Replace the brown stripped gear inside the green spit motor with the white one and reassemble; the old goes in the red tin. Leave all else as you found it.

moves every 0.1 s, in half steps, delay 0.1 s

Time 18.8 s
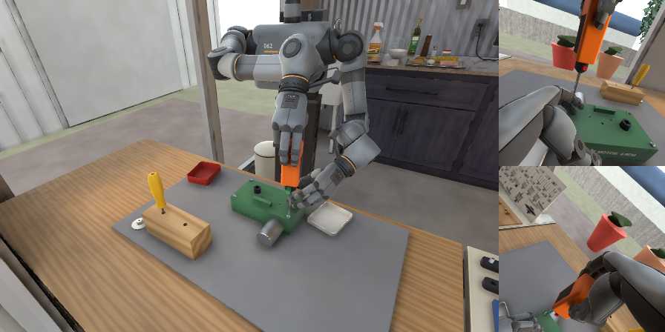C531 R522571379499600499468499405036t517520624i526572624m506572625r486542557e477538476 L530615399425561525533502594079t517501623i528405625m506405625r487459567e604603493

R498518499
R496512499
R497504497
R499502496
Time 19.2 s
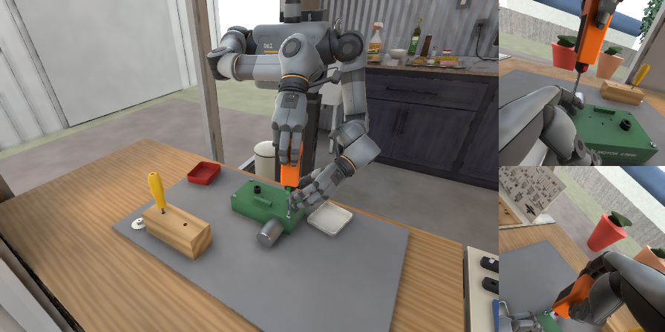C531 R522571379499600500468499405036t517520624i526572624m506572625r486542557e476538476 L530615399425561525533503594079t517501623i528405625m506406625r487459567e604603493

Lm500504500
Lm500503500
hold
Lm500503500
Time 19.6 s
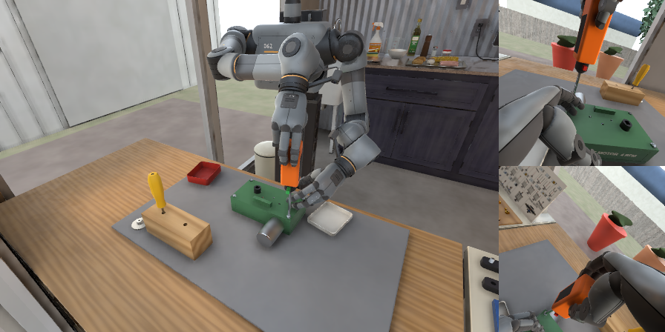C531 R522571379499600500468500405036t517520624i526572624m506572625r486542557e477538476 L529615399425561525533503594079t517501623i528405625m506406624r487459567e604603493

hold
R499498498 Lm500502500
R499486498
R489478512500492500500
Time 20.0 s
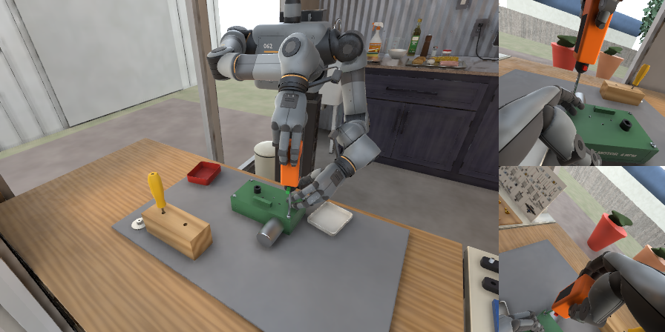C531 R522571379499600500468500405036t517520624i526572624m506572625r486542557e477537475 L529615399425561525533502594079t517501623i528405625m506406624r487459567e604603493

R471478537500480500500 Lm500502501
R465486560500476500500 Lm500501501
R478488569500478500500
R507492567500486500500e450514521
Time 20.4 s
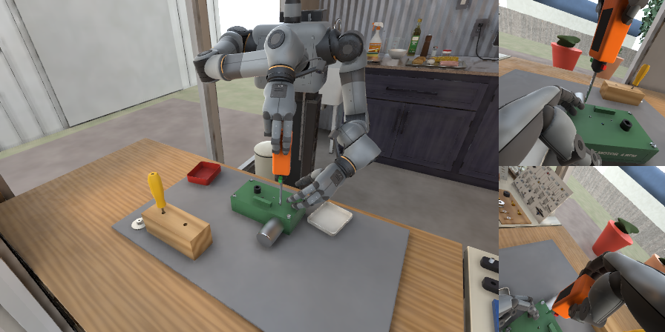C531 R516567389499600499482499402036t517520624i526572624m506572625r486542557e461541480 L529615399425561525533502594079t517501623i528405625m506406624r487459567e604603493

R535498565e476508511
R552502550502498501500 Lm500500501
R559508523
R560512497
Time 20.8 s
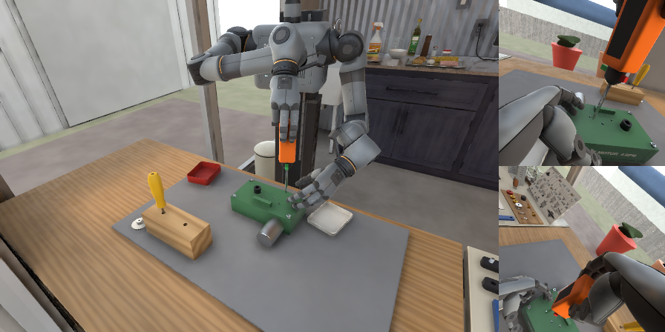C531 R525567400499600499485499401036t517520624i526572624m506572625r486542557e460543481 L530615399425561525533502594079t517501623i528405625m506406625r487459567e604603493

R560514485 L500510500m500500501
R547510484
R523506493
hold
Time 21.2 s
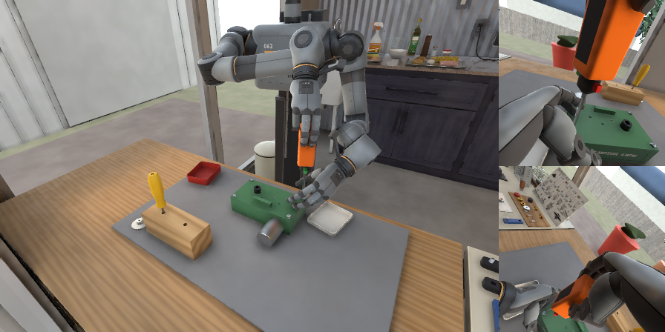C531 R535570398499600500485500401036t517520624i526572624m506572625r486542557e469542478 L530615399425561525533503594079t517501623i528405625m506406625r487459567e604603493

Lm500499500
hold
hold
R501504496
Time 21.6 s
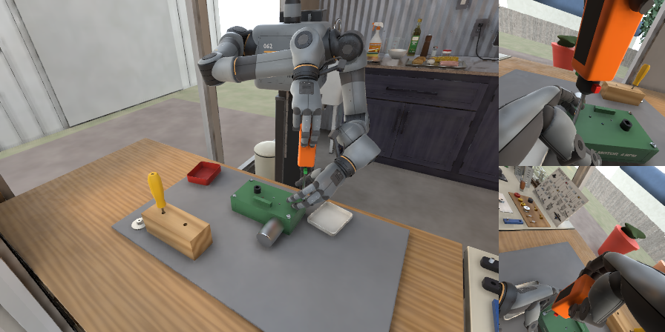C531 R535570398499600500485500401036t517520624i526572624m506572625r486542557e468542478 L530615399425561525533502594079t517501623i528405625m506406624r487459567e604603493

R499508496
R499514496502500499500 Lm500498501
R499514496
R499508498
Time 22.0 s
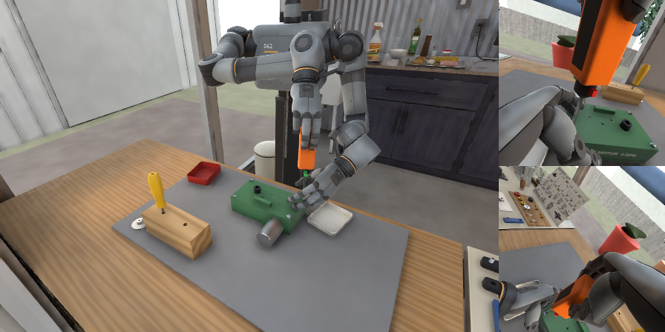C531 R535572397499600500485500401036t517520624i526572624m506572625r486542557e469543478 L530615399425561525533502594079t517501623i528405625m506406625r487459567e604603493

hold
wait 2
R499512498
R499518498
R499520498
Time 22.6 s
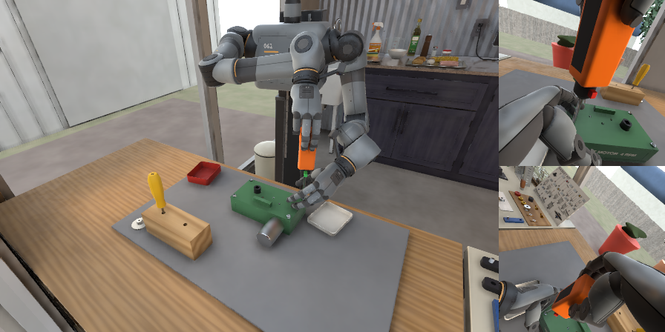C531 R535572397499600500485500401036t517520624i526572624m506572625r486542557e469544478 L530615399425561525533502594080t517501623i528405625m506405625r487459567e604603493

hold
Lm500499500
hold
hold
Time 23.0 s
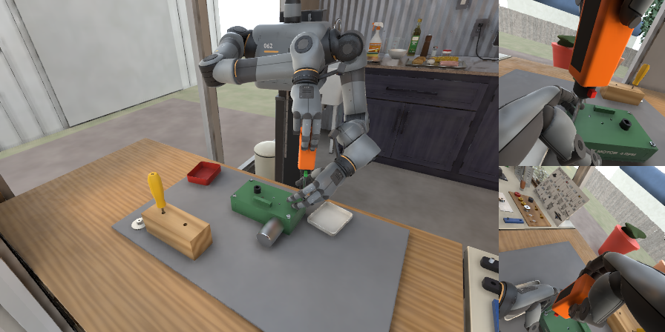C531 R535572398499600500485500401036t517520624i526572624m506572625r486542557e469544478 L530615400425561525533502594080t517501623i528405625m506404625r487459567e604603493

hold
R497520497
Lm500500501
hold
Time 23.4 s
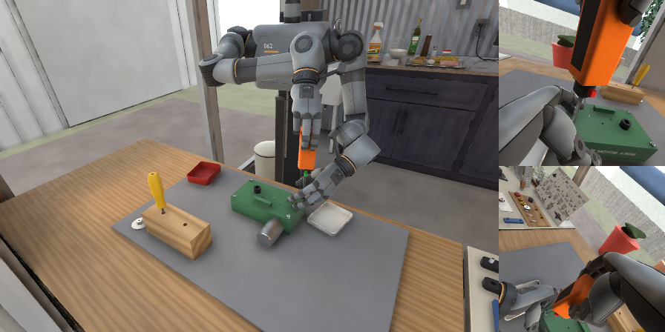C531 R535572398499600500485500401036t517520624i526572624m506572625r486542557e469544478 L530615400425561525533502594080t517501623i528405625m506404624r487459567e604603493

R499520496
Lm500501500
hold
hold
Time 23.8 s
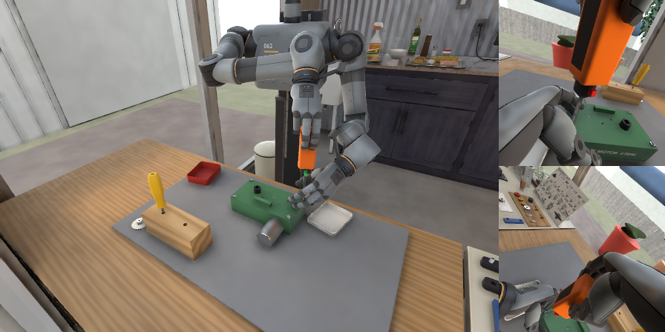C531 R535572398499600500485500401036t517520624i526572624m506572625r486542557e469544478 L530615400425561525533502594080t517501623i528405625m506404625r487459567e604603493

R497520497
hold
hold
hold
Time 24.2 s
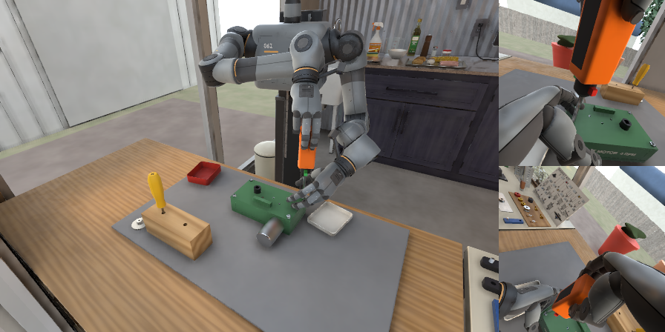C531 R535571398499600500485500401036t517520624i526572624m506572625r486542557e469543478 L530615400425561525533502594080t517501623i528405625m506404624r487459567e604603493

Lm500501501
hold
R499522496 Lm500502501
hold
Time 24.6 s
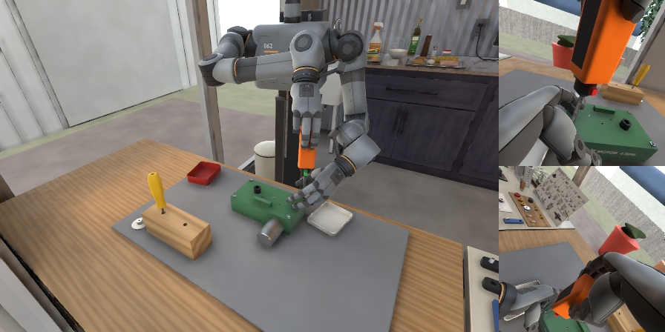C531 R535571398499600500485499401036t517520624i526572624m506572625r486542557e469543478 L530615400425561525533502594080t517501623i528405625m506404625r487459567e604603493

hold
R497520497
hold
hold
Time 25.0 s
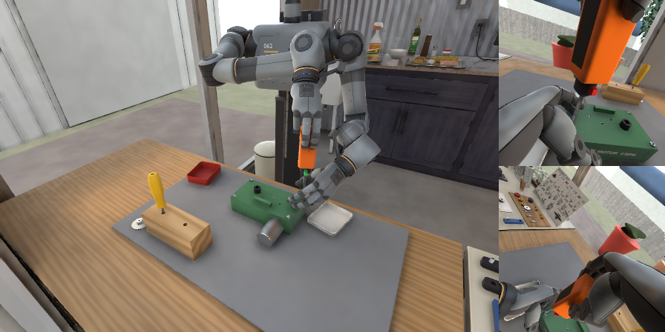C531 R535571398499600500485500401036t517520624i526572624m506572625r486542557e469543478 L530615399425561525533502594080t517501623i528405625m506405625r487459567e604603493

hold
hold
hold
R499512496
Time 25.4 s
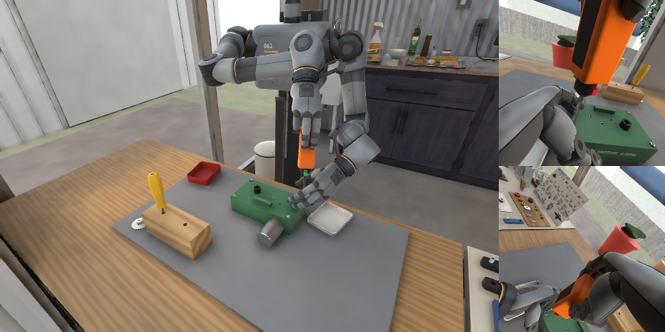C531 R535571398499600500485500401036t517520624i526572624m506572625r486542557e469543478 L530615399425561525533502594080t517501623i528405625m506405625r487459567e604603493

R499506496 Lm500502500
R499504496
hold
hold
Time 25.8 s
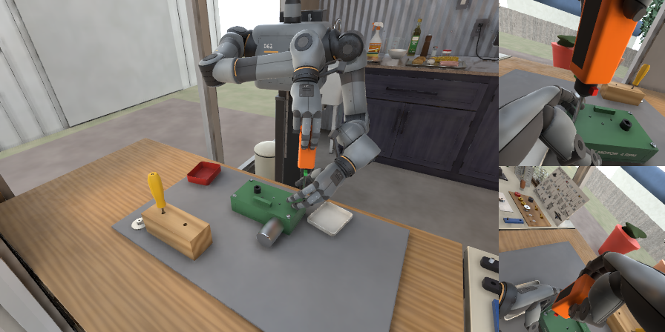C531 R535571397499600501485500401036t517520624i526572624m506572625r486542557e469543478 L529615399425561525533502594079t517501623i528405625m506406624r487459567e604603493

hold
Lm500501501
R499498498 L502510499
R499488498
